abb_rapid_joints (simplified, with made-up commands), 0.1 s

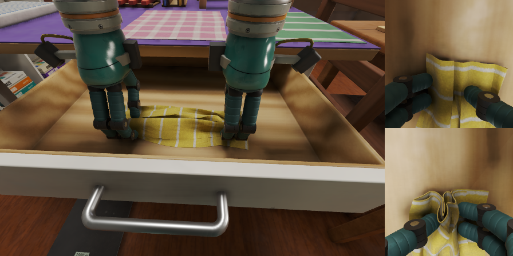R joints 104 45 -93 118 74 -73 -81, 377 -53 693, -1 -1 -100, -100 0 1, 17, tips 0 -18 143, 12 16 145, -12 17 145. L joints 99 59 -91 125 -107 73 93, 376 126 694, -2 1 -100, 100 1 -2, 32, tips 0 24 144, 12 -25 146, -12 -26 146. Torso joints 368. Base. Head 3 46. Camera 173 4 891, 70 4 -72, 5 -100 0
T_ROB_R: MoveAbsJ [104.5,45.4,-92.7,118.4,74.4,-73.0,-81.2], v10, fine, tool0;
T_ROB_R: g_MoveTo 17.2;
T_ROB_R: Set_thumb [0.0,-17.7,143.3];
T_ROB_R: Set_index [11.5,16.2,144.9];
T_ROB_R: Set_middle [-11.5,16.9,144.8];
T_ROB_L: MoveAbsJ [99.2,58.5,-90.5,125.0,-107.4,72.7,92.6], v10, fine, tool0;
T_ROB_L: g_MoveTo 32.0;
T_ROB_L: Set_thumb [0.0,24.0,143.8];
T_ROB_L: Set_index [11.5,-24.7,145.8];
T_ROB_L: Set_middle [-11.5,-25.6,145.7];
Set_torso [367.7];
Set_base [0.0,0.0,0.0];
Set_head [2.9,45.7];

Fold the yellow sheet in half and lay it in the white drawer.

T_ROB_R: MoveAbsJ [104.5,45.3,-92.7,118.3,74.5,-72.9,-81.2], v20, fine, tool0;
T_ROB_R: g_MoveTo 23.4;
T_ROB_R: Set_thumb [0.0,-22.2,144.8];
T_ROB_R: Set_index [11.5,19.2,146.2];
T_ROB_R: Set_middle [-11.5,19.9,146.1];
T_ROB_L: MoveAbsJ [99.3,58.6,-90.4,124.8,-106.8,72.7,92.2], v20, fine, tool0;
T_ROB_L: g_MoveTo 33.4;
T_ROB_L: Set_thumb [0.0,24.9,145.2];
T_ROB_L: Set_index [11.5,-25.2,146.1];
T_ROB_L: Set_middle [-11.5,-26.3,146.1];
Set_base [0.0,0.1,0.0];
